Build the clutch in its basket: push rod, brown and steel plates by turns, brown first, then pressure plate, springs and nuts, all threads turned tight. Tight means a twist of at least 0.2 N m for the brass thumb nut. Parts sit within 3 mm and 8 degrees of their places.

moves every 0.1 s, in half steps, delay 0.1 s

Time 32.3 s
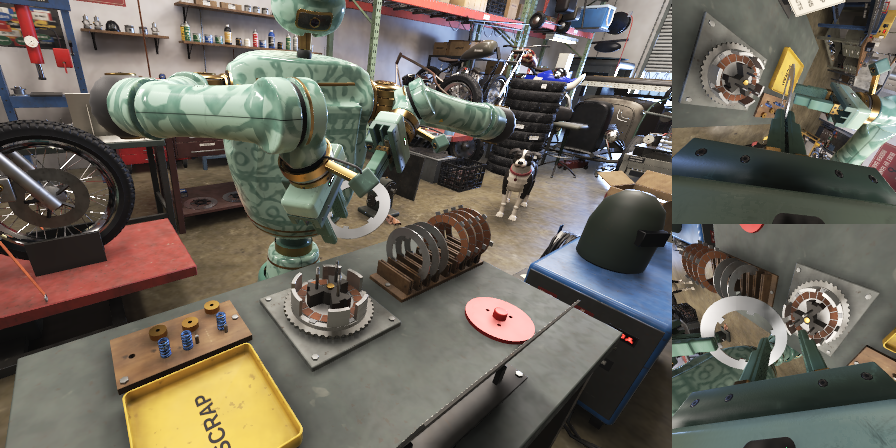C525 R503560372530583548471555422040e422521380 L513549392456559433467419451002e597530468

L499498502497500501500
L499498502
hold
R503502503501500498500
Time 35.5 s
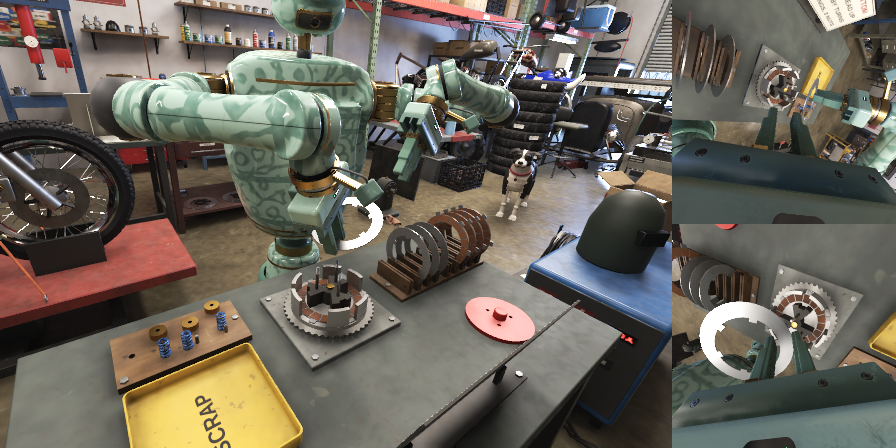C525 R503569372522592532466538414023e422521380 L533549409463579451449438440020e605522485

R487522490478500515500 L562524538526512474500e501470513
R487522490478500515500 L562522538526512476500
R486522492480500515500 L562522538526510476500
R486522492480502515500 L562522538526510476500
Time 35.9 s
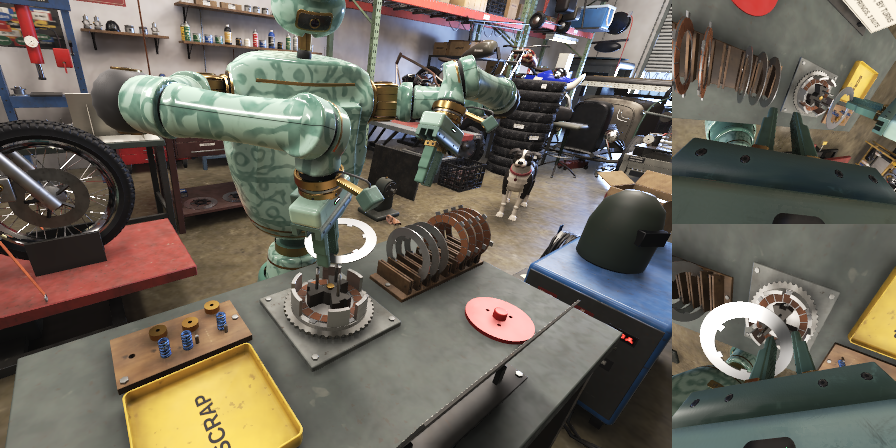C525 R500574370512598516462520409023e423519380 L547555417475592470434461436020e606516489

R488528493481502513500 L562520538526512474500
R490540493484500511500 L563520536526512474500
R493548497490500507500 L557532534523510477500
R496548498495500502500 L550554531520508480500
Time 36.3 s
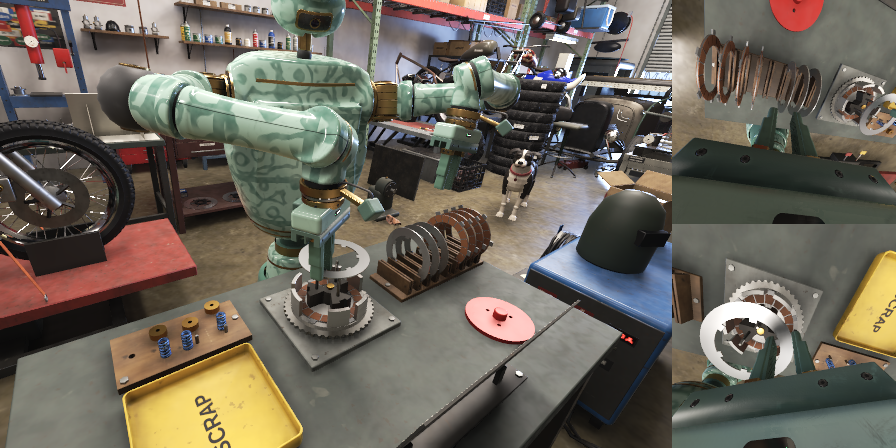C525 R498581368502600502460503408023e426518380 L560559425490599489423485437020e606513491

R499542502497500501500 L534564522515506485500
R500532500 L516554509
R500518500 L504534502
R499506502 L499514502
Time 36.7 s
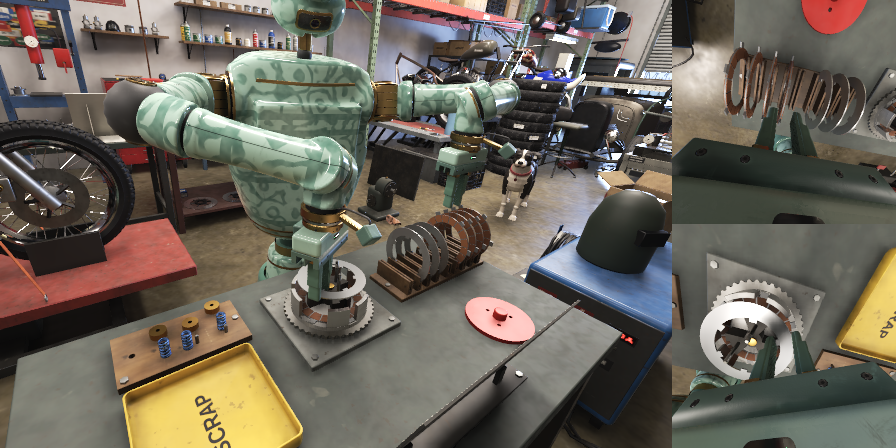C525 R497591368500600500460500408023e427523380 L568571429499600501420500440020e607515491

hold
hold
hold
R498500499503500499500 L501518498
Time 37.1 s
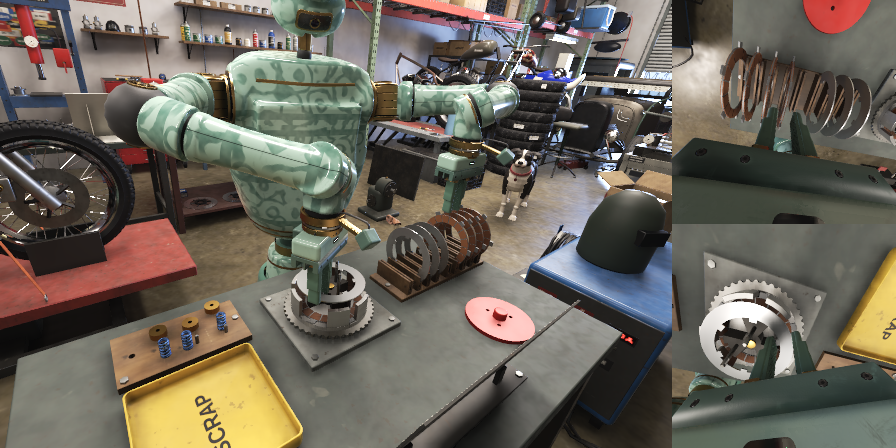C525 R497592368500600500460500408023e427524380 L568573429500600500420500440020e607516491

R497504501 L502536496501502503500
R497514501 L501540498
R499522502 L500530500
R499528502 L499516502
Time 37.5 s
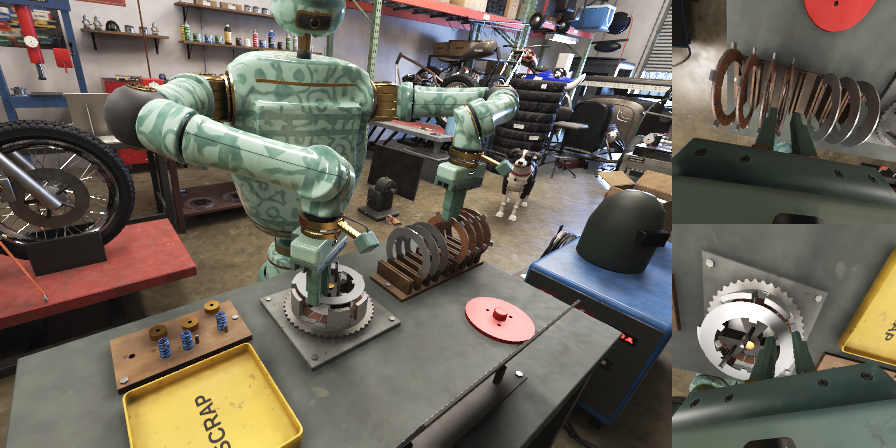C525 R497594368501600501460501408023e426525380 L568579429498600501420499441020e607519490

R499530502
R499528502
R500524500
R499514502
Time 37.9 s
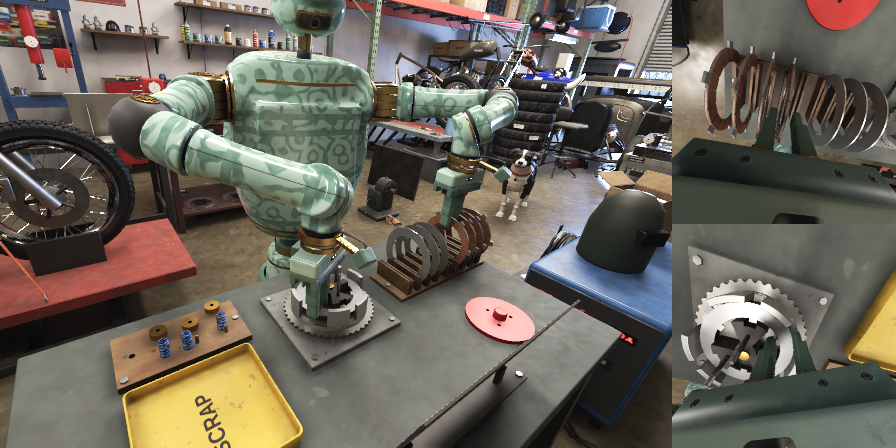C525 R497600368501600501460501408023e427528380 L568582429498600501419499441020e607520490

hold
hold
R500498500
R500498500500500500513 L500500500500500500480
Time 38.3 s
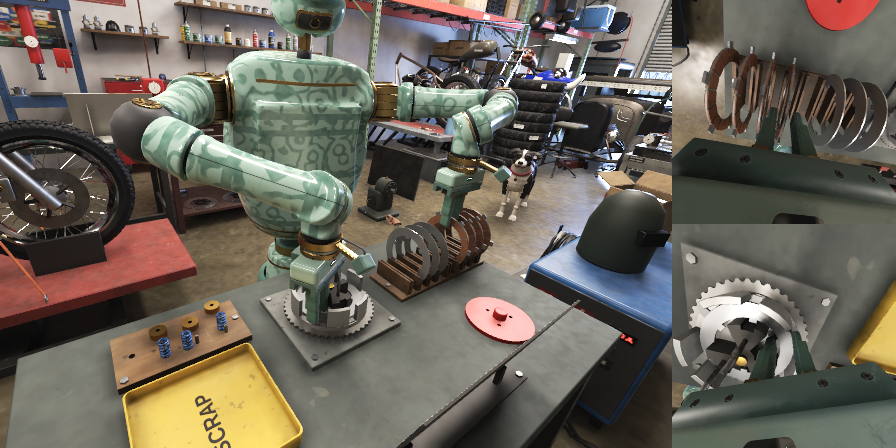C525 R497602368501600501460501408023e427530380 L568581429498600501420499441020e607520490

hold
hold
hold
R500498500 L499494502
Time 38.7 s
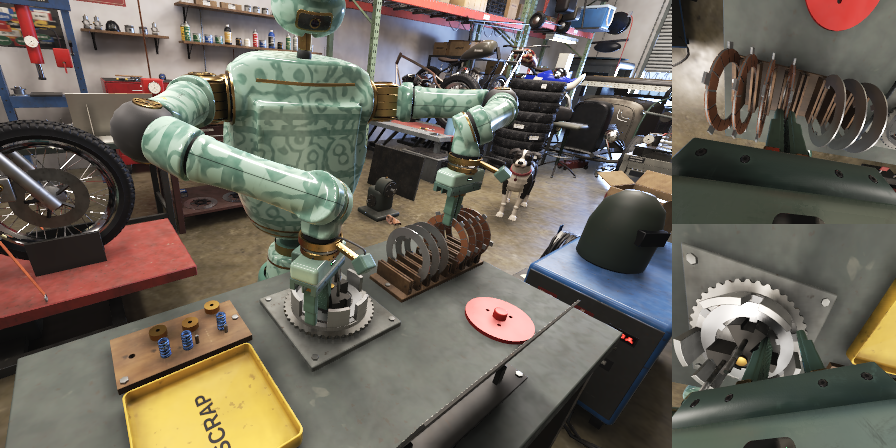C525 R497602368501600501460501408036e427530380 L568582429498600501420499441004e607520490

R500484500 L499472502
R499468502 L500444500
R499450502 L500420500e497460503
R499436502 L500408500e495450502
